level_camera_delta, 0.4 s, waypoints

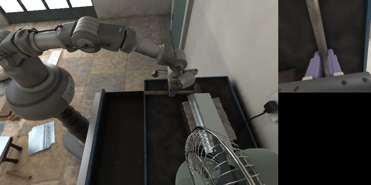R 115 662 452, -1 100 0, 0 0 100, 19. Camera 1647, -7 82 57, 100 8 0

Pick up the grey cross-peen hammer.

R425497499500500499481
